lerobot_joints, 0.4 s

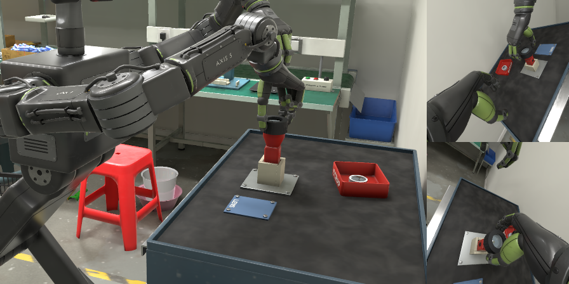R joints 102 19 -76 79 101 -73 -7, 508 32 145, 1 -2 -100, 35 94 -1, 63, tips 16 8 124, 23 86 126, 6 86 125, -10 40 66, -21 39 59. L joints 118 63 -76 107 101 -86 21, 435 244 226, 3 -2 -100, -88 47 -4, 52, tips 15 -13 124, 24 -80 125, 6 -80 125, -10 -40 66, -21 -39 59. Torso joints 377. Base. Camera 747 -983 458, -33 88 -33, 93 36 3
{"right_j1.pos": 101.9, "right_j2.pos": 19.2, "right_j3.pos": -76.0, "right_j4.pos": 79.5, "right_j5.pos": 101.4, "right_j6.pos": -73.2, "right_j7.pos": -6.7, "right_grip.pos": 66, "right_thumb_x.pos": 15.5, "right_thumb_y.pos": 7.6, "right_thumb_z.pos": 124.4, "right_index_x.pos": 23.3, "right_index_y.pos": 85.7, "right_index_z.pos": 125.6, "right_middle_x.pos": 6.0, "right_middle_y.pos": 85.7, "right_middle_z.pos": 125.4, "right_ring_x.pos": -9.9, "right_ring_y.pos": 40.2, "right_ring_z.pos": 65.9, "right_little_x.pos": -21.1, "right_little_y.pos": 38.9, "right_little_z.pos": 58.9, "left_j1.pos": 118.4, "left_j2.pos": 62.9, "left_j3.pos": -76.4, "left_j4.pos": 106.7, "left_j5.pos": 101.1, "left_j6.pos": -85.8, "left_j7.pos": 21.1, "left_grip.pos": 55, "left_thumb_x.pos": 15.0, "left_thumb_y.pos": -12.9, "left_thumb_z.pos": 124.3, "left_index_x.pos": 24.0, "left_index_y.pos": -80.4, "left_index_z.pos": 125.3, "left_middle_x.pos": 6.1, "left_middle_y.pos": -80.3, "left_middle_z.pos": 125.3, "left_ring_x.pos": -9.9, "left_ring_y.pos": -40.2, "left_ring_z.pos": 65.8, "left_little_x.pos": -21.5, "left_little_y.pos": -38.7, "left_little_z.pos": 59.4, "t1.pos": 376.5, "forward.pos": 0.0, "left.pos": 0.0, "turn_left.pos": 0.0}

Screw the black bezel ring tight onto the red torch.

{"right_j1.pos": 98.4, "right_j2.pos": 7.5, "right_j3.pos": -67.9, "right_j4.pos": 53.8, "right_j5.pos": 114.8, "right_j6.pos": -94.3, "right_j7.pos": -56.2, "right_grip.pos": 66, "right_thumb_x.pos": 15.6, "right_thumb_y.pos": 7.7, "right_thumb_z.pos": 124.4, "right_index_x.pos": 23.3, "right_index_y.pos": 85.5, "right_index_z.pos": 125.6, "right_middle_x.pos": 6.0, "right_middle_y.pos": 85.5, "right_middle_z.pos": 125.4, "right_ring_x.pos": -9.9, "right_ring_y.pos": 39.9, "right_ring_z.pos": 65.8, "right_little_x.pos": -20.7, "right_little_y.pos": 39.0, "right_little_z.pos": 59.1, "left_j1.pos": 118.5, "left_j2.pos": 62.8, "left_j3.pos": -76.4, "left_j4.pos": 106.8, "left_j5.pos": 101.2, "left_j6.pos": -85.8, "left_j7.pos": 21.3, "left_grip.pos": 55, "left_thumb_x.pos": 14.3, "left_thumb_y.pos": -12.7, "left_thumb_z.pos": 124.3, "left_index_x.pos": 24.0, "left_index_y.pos": -80.8, "left_index_z.pos": 125.1, "left_middle_x.pos": 6.1, "left_middle_y.pos": -80.1, "left_middle_z.pos": 125.2, "left_ring_x.pos": -10.0, "left_ring_y.pos": -40.2, "left_ring_z.pos": 65.7, "left_little_x.pos": -20.7, "left_little_y.pos": -38.9, "left_little_z.pos": 58.6, "t1.pos": 376.5, "forward.pos": 0.0, "left.pos": 0.0, "turn_left.pos": 0.0}
